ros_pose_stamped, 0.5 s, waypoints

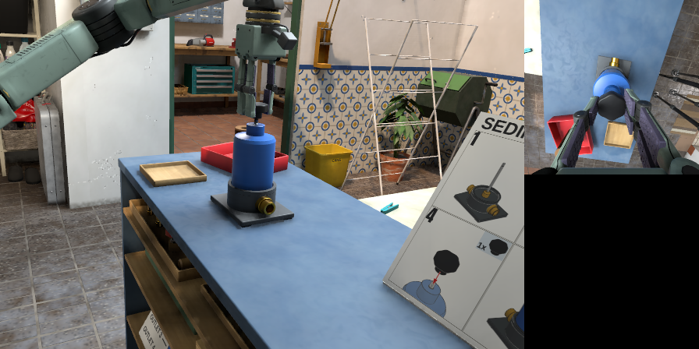R 691 -291 219, 0 0 -100, -100 9 0, 39. Base. Camera 77 -919 371, 68 66 -32, 71 -70 7
pose: {position: {x: 0.6911, y: -0.2914, z: 0.2194}, orientation: {x: -0.673, y: 0.739, z: 0.001, w: 0.001}}
gripper: {position: 0.0393}
base: {forward: 0.0000, left: 0.0000, turn_left: 0.000}

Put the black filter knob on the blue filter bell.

pose: {position: {x: 0.6909, y: -0.2916, z: 0.2084}, orientation: {x: -0.674, y: 0.739, z: 0.001, w: 0.000}}
gripper: {position: 0.0295}
